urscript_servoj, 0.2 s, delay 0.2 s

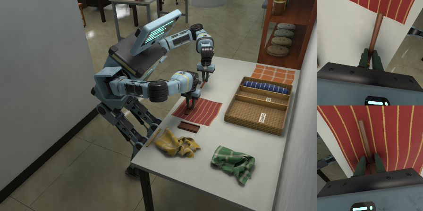R joints 137 14 -105 101 100 -76 -5, 465 -11 822, 0 -1 -100, 100 -1 0, 26. L joints 143 49 -103 114 102 -86 -24, 477 222 883, 0 0 -100, -100 -5 0, 13. Torso joints 298. Base. Camera 960 -1243 1825, -41 69 -60, 88 47 -7
servoj([2.3886, 0.2459, -1.8350, 1.7663, 1.7492, -1.3335, -0.0958]) # right
rq_move(194) # right
servoj([2.4952, 0.8521, -1.7990, 1.9887, 1.7757, -1.5032, -0.4198]) # left
rq_move(224) # left
set_torso([0.298])
set_base([0.000, 0.000, 0.0000])

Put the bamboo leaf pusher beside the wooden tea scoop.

servoj([2.4484, 0.3179, -1.8000, 1.8288, 1.8011, -1.3787, -0.1085]) # right
servoj([2.4933, 0.8520, -1.8001, 1.9891, 1.7741, -1.5016, -0.4194]) # left
rq_move(233) # left
set_torso([0.299])
